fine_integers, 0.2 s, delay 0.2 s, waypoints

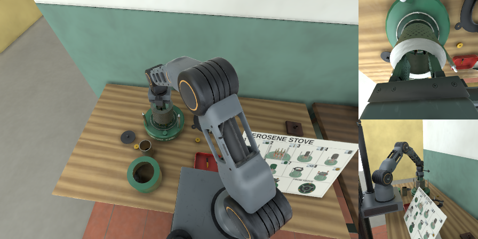R 460 336 186, 0 -1 -100, 10 -100 1, 43. Base. Head 9 58. Camera 8 178 820, 52 8 -85, 16 -99 0
46035,33587,18605,31260,1498,-45,4334,0,0,0,1601,10190

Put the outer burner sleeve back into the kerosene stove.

46078,33624,16224,31271,1497,-22,4535,24,3,-4,1671,10105
